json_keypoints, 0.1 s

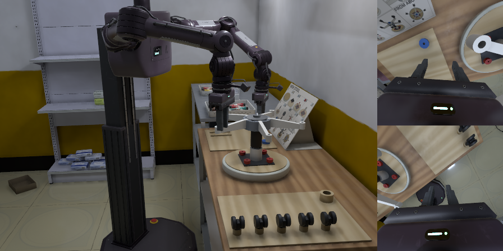R 517 -258 311, 1 1 -100, -7 -100 -1, 29. L 499 340 185, 0 0 -100, 2 -100 0, 62. Base. Camera 938 -1384 693, -42 86 -30, 90 43 -3
{"right": {"points": [516.6, -258.5, 430.7, 519.3, -233.2, 310.9, 515.7, -282.4, 310.6]}, "left": {"points": [499.7, 340.3, 304.7, 500.3, 299.0, 184.7, 498.4, 381.3, 184.6]}, "base": [0.0, 0.0, 0.000]}

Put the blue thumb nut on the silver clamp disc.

{"right": {"points": [517.1, -258.9, 430.4, 519.7, -233.5, 310.6, 516.1, -282.7, 310.2]}, "left": {"points": [504.1, 379.1, 259.6, 508.4, 337.5, 139.8, 500.8, 419.4, 139.4]}, "base": [0.0, 0.2, 0.000]}
